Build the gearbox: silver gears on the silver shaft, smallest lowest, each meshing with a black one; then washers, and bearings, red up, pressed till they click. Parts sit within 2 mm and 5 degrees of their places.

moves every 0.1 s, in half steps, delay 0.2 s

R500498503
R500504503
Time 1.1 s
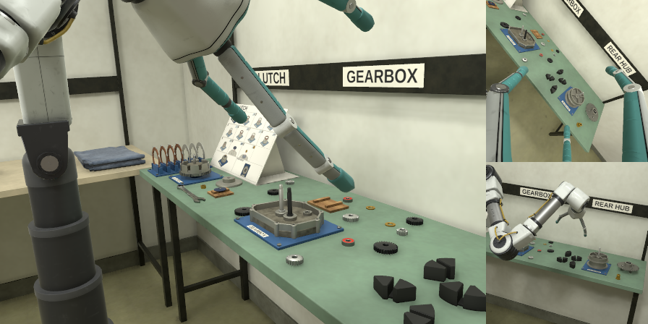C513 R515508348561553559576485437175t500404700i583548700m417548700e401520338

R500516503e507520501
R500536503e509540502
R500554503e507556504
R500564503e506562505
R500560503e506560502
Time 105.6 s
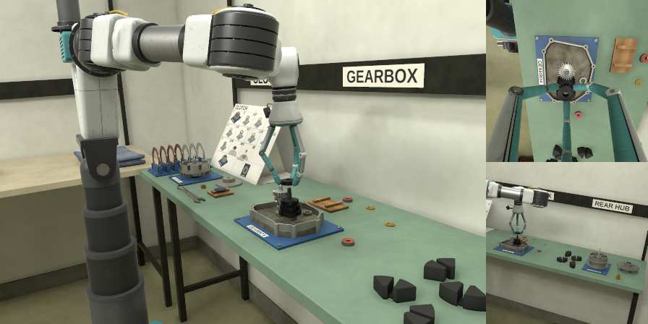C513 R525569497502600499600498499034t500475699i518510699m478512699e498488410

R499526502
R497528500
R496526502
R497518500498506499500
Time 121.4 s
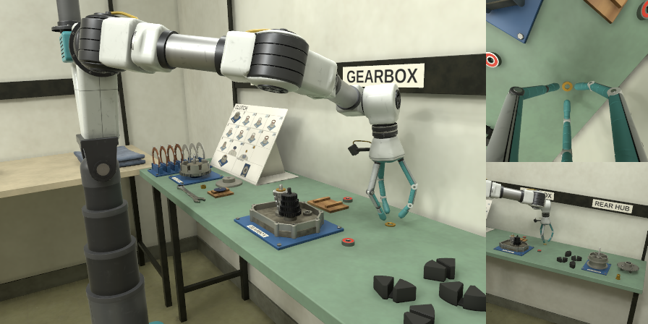C513 R589595493506600501587494549037t500475700i522513699m479513700e513495435

hold
hold
Rt500503500i498499500m503498500
Rt500505500i496497500m505497500
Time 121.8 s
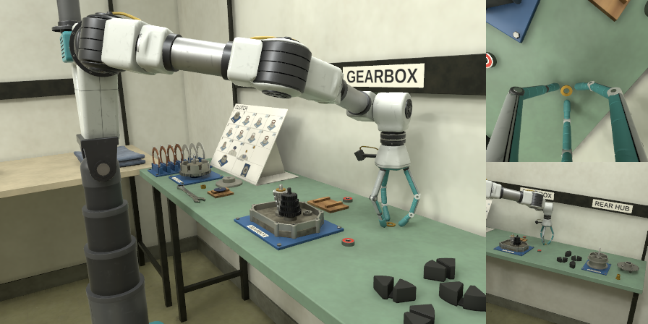C513 R589599493500600500587500550037t500475700i522513699m479512700e516498443

Rt500505500
Rt500505500i496498500m505497500
Rt500505500i496498500m504497500
Rt500505500i496498500m504497500
Rt500505500i496498500m504498500
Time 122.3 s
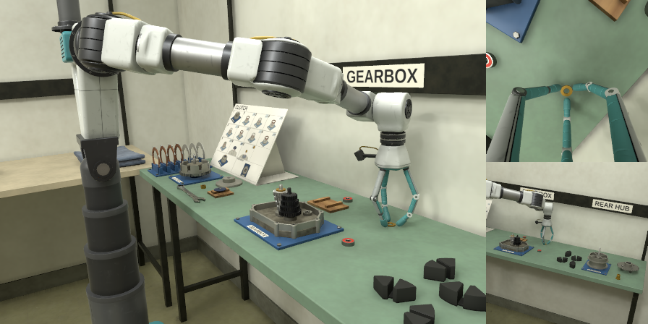C513 R589599493500600500587500550027t500480700i518510699m483510700e516498444

Rt500505500i496498500m504498500
Rt500502499i498498499m503499499
Rt500505498i493495497m508495497
Rt500506497i492495496m509495496
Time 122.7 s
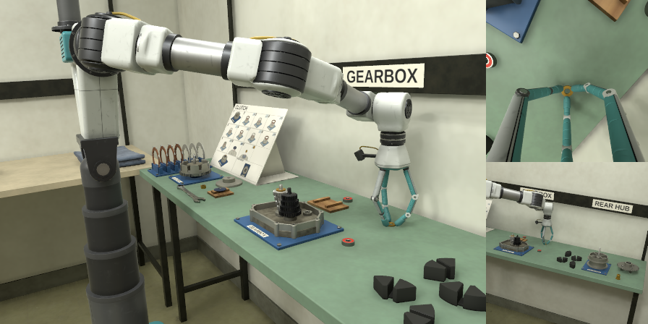C513 R589599493500600500587500550018t500485700i514508700m486508700e516498444

Rt500507498i491495497m509495497
Ri492496498
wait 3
R497494500
R497484500
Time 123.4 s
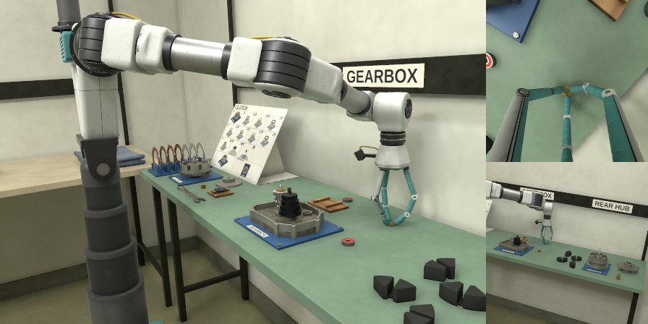C513 R589599493500600500587499550013t500488698i512506699m489506699e516498444

R497472500
R497456500e501478493
R492430501502502491500
R484404500503504481500
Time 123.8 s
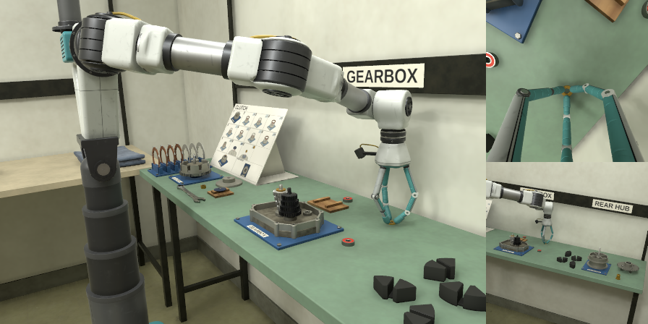C513 R590597493500600500587500549013t500488698i512507699m488506699e516498443

R467384499505506470500
R446374499507508461500
R419384500509510455500
R395400503512510455500
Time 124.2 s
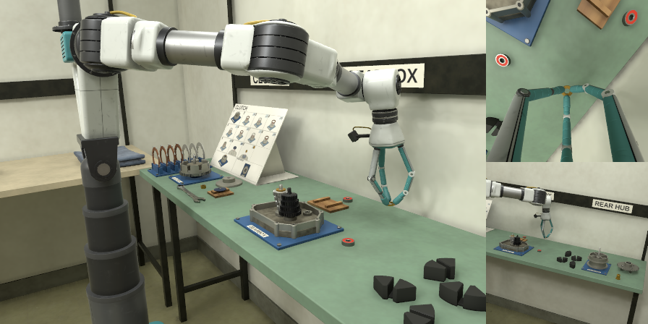C513 R588583493511599502587489548013t500488698i511507699m488506699e513491434

R371424507512510461500
R358444511512510473500e433490415
R352466511507510495500e451486440
R353482513503512515500
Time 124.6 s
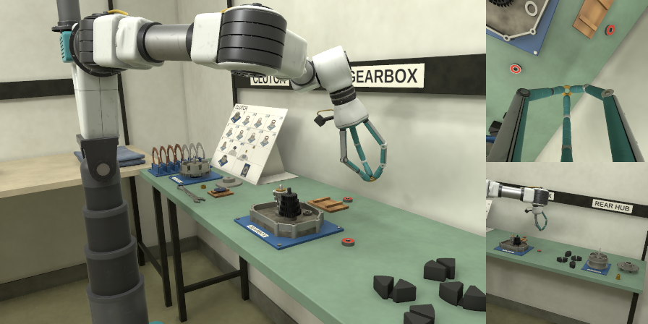C513 R573567493535593505584466541012t500488698i511507699m489506699e502487414

R359490509497512534500
R363496510494510545500
R367500508493510549500
R372506510494508547500
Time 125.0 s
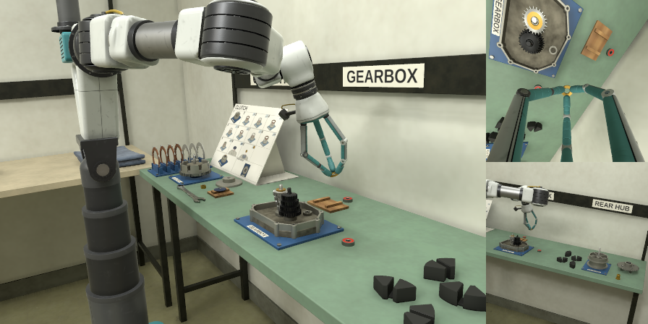C513 R550564495529596505589471535012t500488698i511507699m489506699e496485406

R393522506493506539500
R421532504495504527500
R453530503497502516500
hold
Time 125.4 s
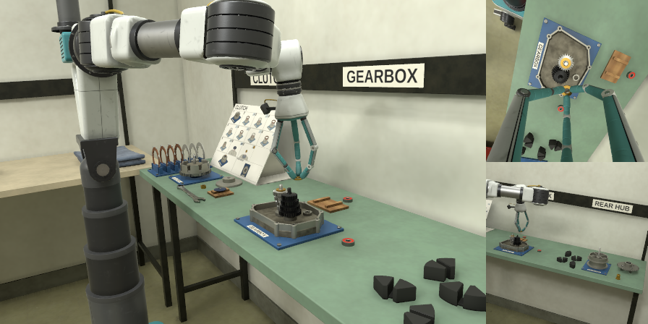C513 R529566496506600501595494531012t500488698i511507699m489506699e497485408

hold
R496500502500500503500
hold
hold
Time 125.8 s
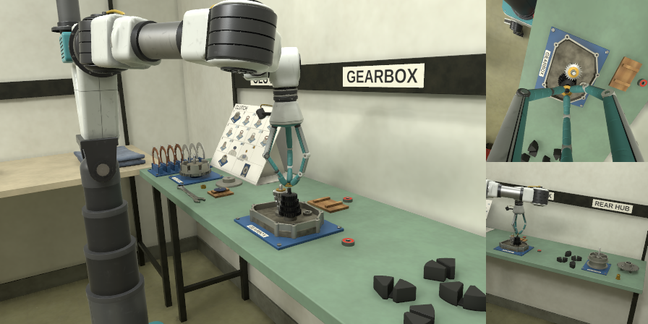C513 R524569496501600500595499531012t500488698i511507699m489506699e498486409

hold
R499502502498500499500
R500508503
R499516504
R497522503
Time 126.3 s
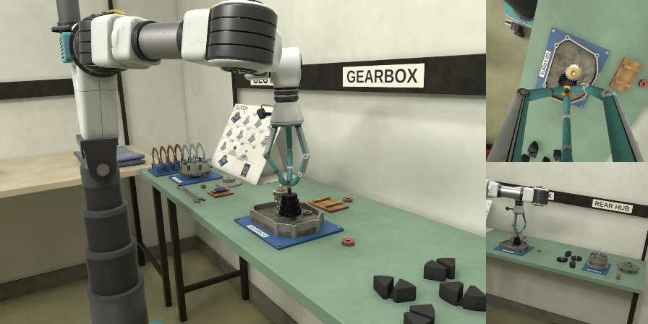C513 R524570496500600500595500531012t500488698i511507699m489506699e498486409

R497524500
R497524500
R497516500
hold
